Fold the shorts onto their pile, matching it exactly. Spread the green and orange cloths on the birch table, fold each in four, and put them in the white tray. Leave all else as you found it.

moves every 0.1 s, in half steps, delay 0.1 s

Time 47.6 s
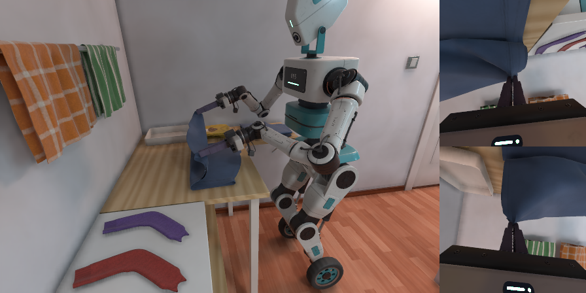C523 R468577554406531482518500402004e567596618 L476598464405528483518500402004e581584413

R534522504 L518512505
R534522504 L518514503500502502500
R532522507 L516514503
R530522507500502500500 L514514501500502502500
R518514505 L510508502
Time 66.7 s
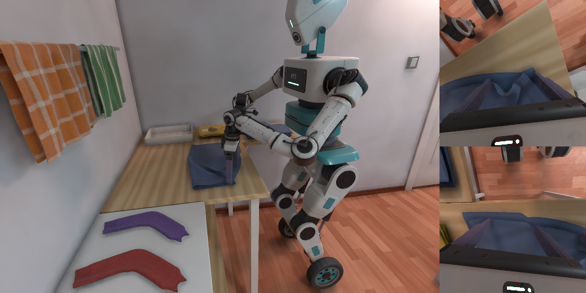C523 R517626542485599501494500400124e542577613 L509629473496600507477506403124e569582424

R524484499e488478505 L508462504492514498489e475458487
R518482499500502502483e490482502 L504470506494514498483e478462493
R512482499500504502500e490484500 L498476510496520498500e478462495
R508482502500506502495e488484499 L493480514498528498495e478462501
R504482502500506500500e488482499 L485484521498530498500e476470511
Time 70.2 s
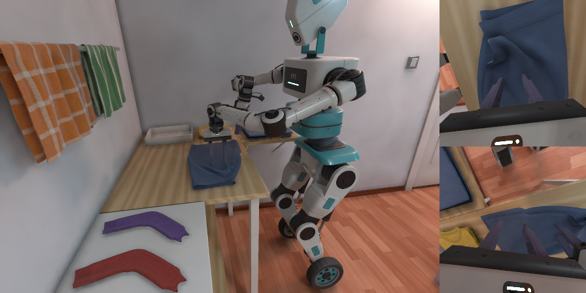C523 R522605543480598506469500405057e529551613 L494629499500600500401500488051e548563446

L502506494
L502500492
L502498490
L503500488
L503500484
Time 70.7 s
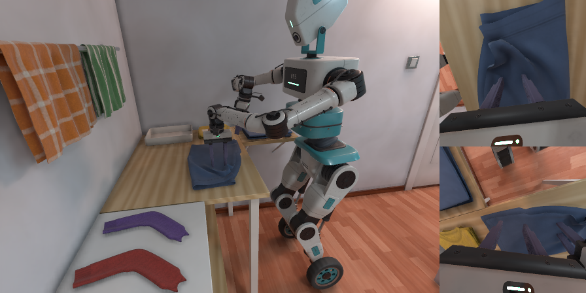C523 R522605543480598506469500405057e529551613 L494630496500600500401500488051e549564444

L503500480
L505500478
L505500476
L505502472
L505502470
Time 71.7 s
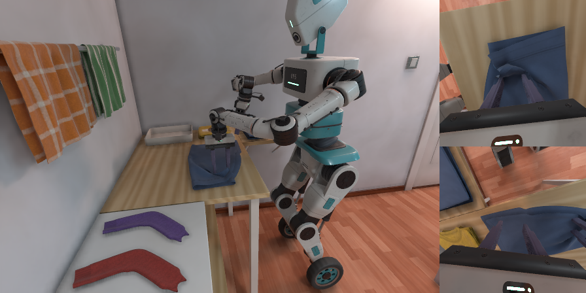C523 R522605543480598506469500405057e529551613 L497630480499600500401500488051e553565432

L506500458
L503500474
hold
hold
hold
hold
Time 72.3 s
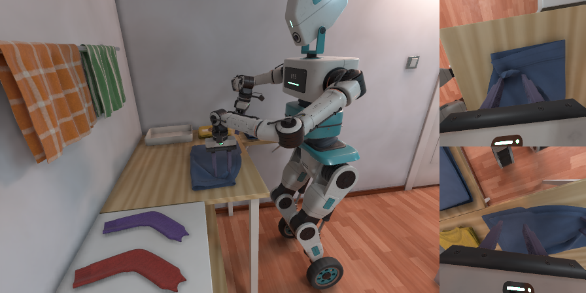C523 R522605543480598506469500405057e529551613 L498630474500600500401500488051e556565426

hold
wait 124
R498506504500510500500e498490500 L500488504500500500497e496488500
R496512508502518502497e496480502 L500474510
R496514510502520502500e496476502 L498472510
R498512508500520502500e498482504 L500476508500500500508
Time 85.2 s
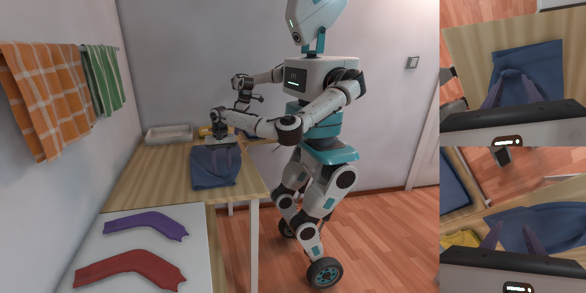C523 R521606544480598509461500408055e529549613 L498626475499600500401499488051e556563426

R498512506494520502500e504492510 L502478502500500504500
R498512502490518504500 L504480498498498508500
R500512502488516507500 L510482494498498510500
R500510502488516507497 L516484491498498510500
R502510502488518507500 L519486487498498510500
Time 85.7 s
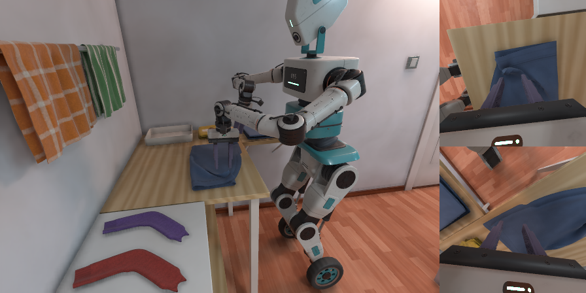C523 R521610545477597505445492417051e530548616 L499621474493600499401493487049e557561423

R502512502488518507500 L521488487498498510500
R502512500488516507500 L523490487498498510500
R500510502488516507500 L523490487498500510497
R500510502488518507500 L519494487498500510500
R500512504488518507497 L515496485498498510500
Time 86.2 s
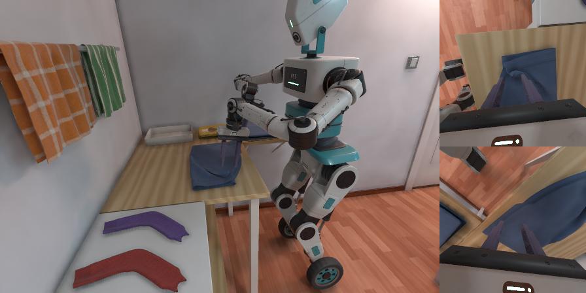C523 R521613546472596499434480427051e534551621 L505618471483599498402483486049e563562414

R500512504490516504500 L513498485498498510500
R500510506492518502500 L511500485499498512500
R500510506494518500500 L509504486497498514500
R500512506494518500500 L507506486497496514500
R498512508494518502500 L507506486499498514500
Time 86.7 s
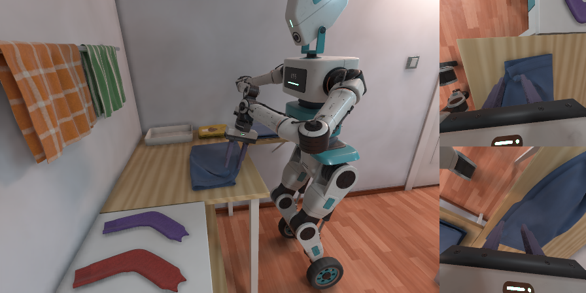C523 R521616547469595496423472443048e538554625 L508618467470595495406470484046e569563408

R500510508494518502497 L505508486499498514500
R500510508494518502500 L503510486497498514500
R498510508494516502500 L505512486497498512500
R500508504496510500500
L502502498500500502500
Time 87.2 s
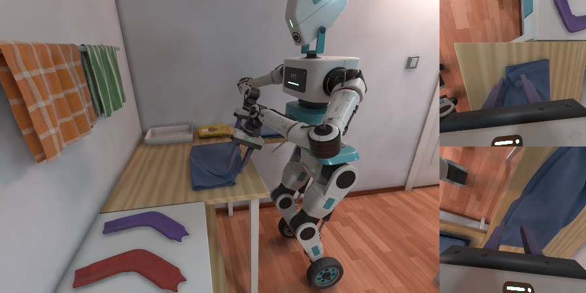C523 R521619549466594496415468458045e540557627 L510620463459591492411458483046e575565404

hold
hold
hold
Re506514500
Re514534499
Re520548497
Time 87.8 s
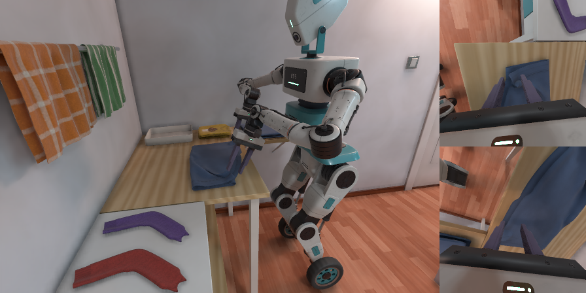C523 R521619549466594496415468459045e541558627 L510620463458591492411457483046e576565403

Re522552495
Re522550493
Re524552491
Re525552487
Re525550485
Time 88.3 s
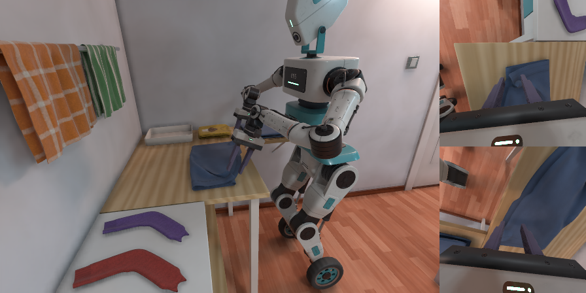C523 R521619549467594496415468459045e547572626 L510620463458591492411458483046e576565403

Re525548483
hold
Re506512494
hold
hold
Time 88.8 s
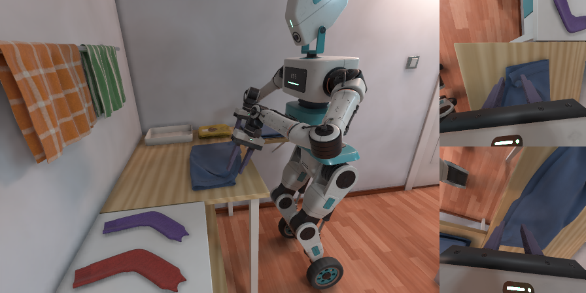C523 R521619549466594496415468459045e552581622 L510620463458591492411458483046e576565403

R499500512502506502500 L500502500
R497502526506512502500
R497502530508514502500 L500504500
R495504526506512504500 L498506500
R497506524506512504500 L498506500
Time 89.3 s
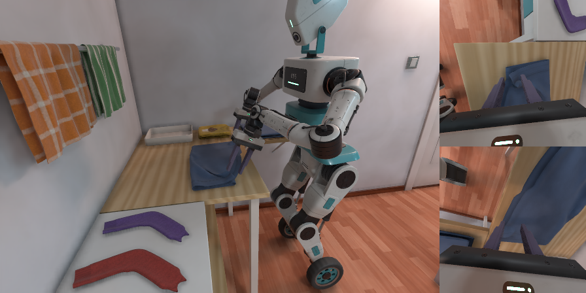C523 R521619554465594502412468464045e553581623 L510621463458591492411457483046e576565403

R497506524508514502500 L500504500
R497506520508514502500 L500506500
R497506518506514502500 L500506500
R499508516506514502500e492494496 L500506500
R499508514506512502500e484486499 L498506500
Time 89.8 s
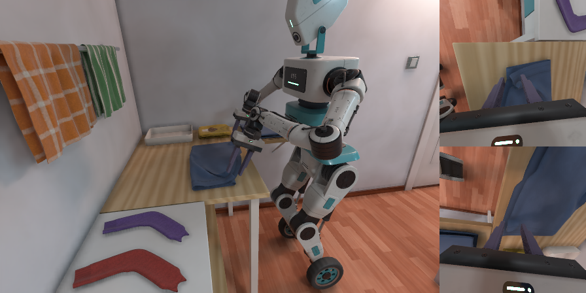C523 R520621560464592512409468473045e553582622 L510622463458591492411458483046e576566403

R495508512504506502500e492490502 L498508500
R494512510502502500500e502496508 L498508500
R494514508 L496508500
R492516504 L496508500
R490516502 L496510498
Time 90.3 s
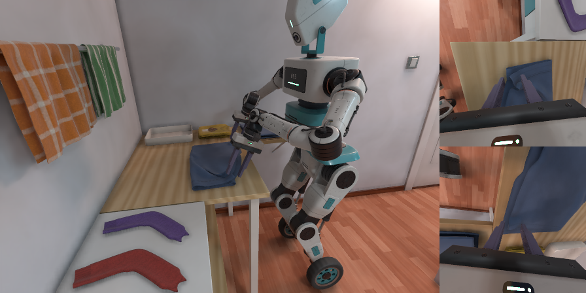C523 R518624563464592517408468478045e552580624 L509624463458590492411457483046e576567404

R490516502 L496510498
L496506500
hold
R500500500
hold
hold
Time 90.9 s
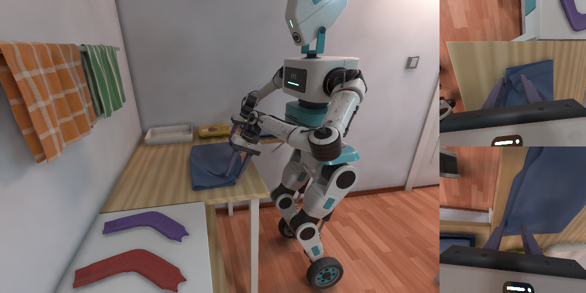C523 R517627563464592517408468478045e553580624 L508626463458591492411458483046e576567404

R492500498 L492500498
R484502499 L486500499
R480502497 L482500499
R480500497 L484500499
R480500497 L484500497
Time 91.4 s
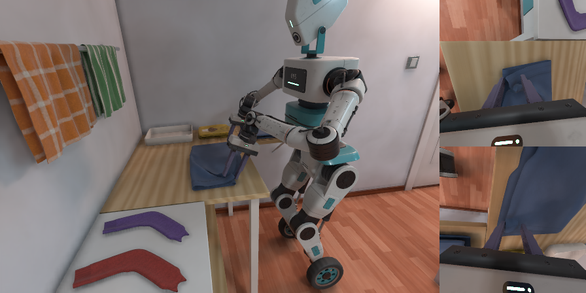C523 R513627563464592517408468478045e552580624 L505626462458591492411458483046e575567405

R484500499500500500494 L486500497500500500493
R490502498 L490502500
R494502500500500502485 L496502500500500502485
R500502502 L502502502
R506504502500500500478 L506504502500500500477
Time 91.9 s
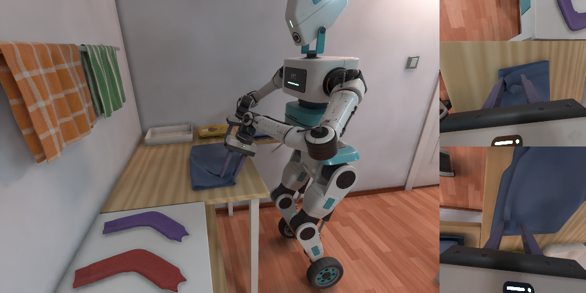C523 R510628563464591517408468478039e551580623 L503626462458590492411457483040e574567406

R508504502 L508504502
R508502502500500500490 L508504502500500500492
R510502502 L508504500
R508504502500500500494 L508506500500500500493
R508504502500500500494 L510506502500500500493
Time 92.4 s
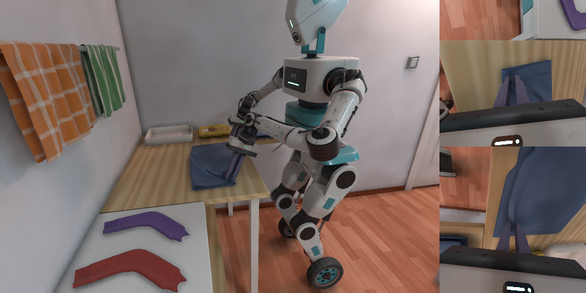C523 R512629563464592517408468478004e552580624 L505627462458590492411457483006e575568405

R510504504500500500495 L510504502500500500495
hold
hold
hold
L500500502
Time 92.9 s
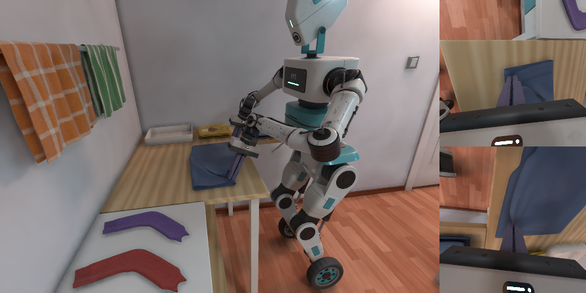C523 R514629564463591517408467478003e553581625 L506628462458590492411457483003e576568405

hold
L500500500
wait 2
R500496500e496490500 L500496500e498488498
R500482500e496476500 L500482500e498476498
R500466500e500466500 L500464500e500466500
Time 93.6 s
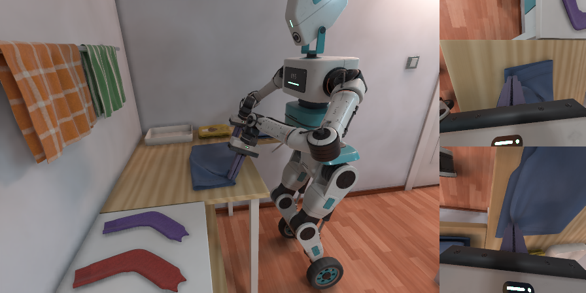C523 R514629564463591517408468477003e553580625 L506628463458590492411457483003e576567405

R500454500e500458500 L502456500e500458500
R500454500e498456500 L500454500e498456500
R500460500e500460500 L500460500e500460500
R500472500e502468500 L500472500e500468502
hold
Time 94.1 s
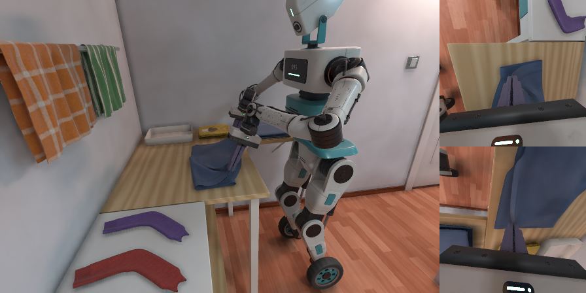C523 R514617564464592517408468478003e553569625 L506617463458590492411457483003e576556405

hold
hold
hold
hold
hold
R498498506500500504500 L498500496500502506500
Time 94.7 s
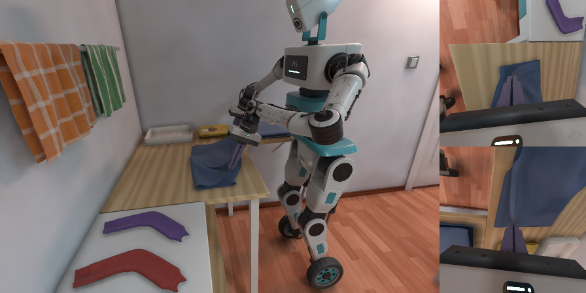C523 R514616564464592517408468478003e553567625 L506615463458590492411457483003e576554405

R499498512500500508500 L498500494498506510500
R499498514500498508500 L500500494499506512500
R497498514498498510500 L498498492499506514500
R497500514498500510500 L498498492499506514500
R497498514500500510500 L500498492499506514500
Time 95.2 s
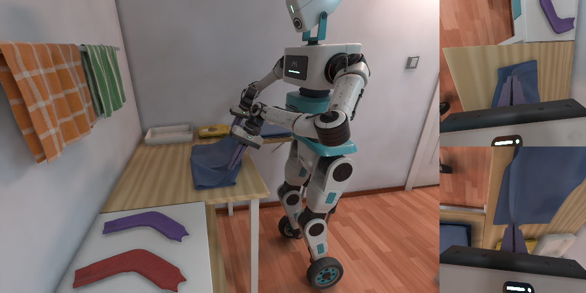C523 R513616567458589517411462477003e556566629 L506615461450586493415449487003e580555402

R497498514500500510500 L498498494499508514500
R497498514500500508500 L498500492499506514500
R497498514500500508500 L500500494499506514500
R497498514500500510500 L498498492497506512500
L500498496498504508500
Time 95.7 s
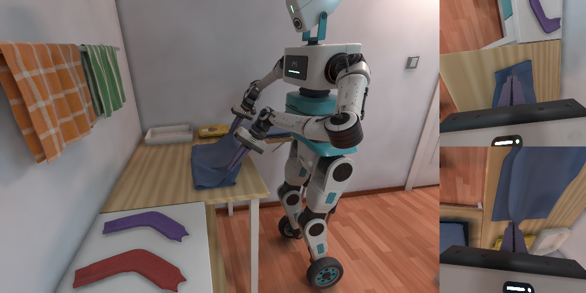C523 R512615570450585516414454477003e559564633 L505615459438579495422438493003e586555398

hold
R500500502 L500500500500500500500
hold
hold
hold
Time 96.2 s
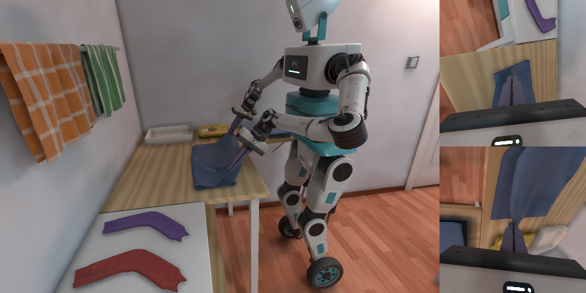C523 R512615572448584517415452477003e561563634 L505615459436577496423436495003e588555398

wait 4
R500508500500498502500 L498510498500500504500
R502518500 L498520498498500508500
R502520502500500504500 L500522498498500510500
R502518502502500504500 L498520500500500510500
R504518502502500504500 L498518498500500510500
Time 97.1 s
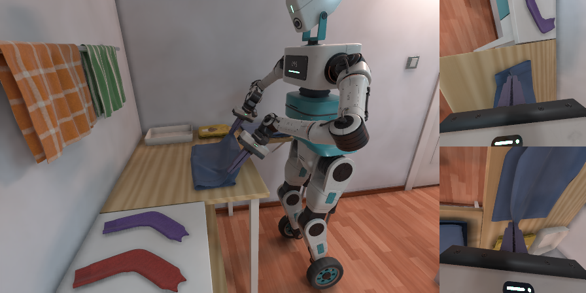C523 R512618572446583516416450476003e562564635 L505618458432574495427432495003e589557398

R504518502 L500516498498500510500
R506516500 L502516498
R508516502 L504516502500500504500
R508516502 L506514502
R510514502 L508514500500500502500
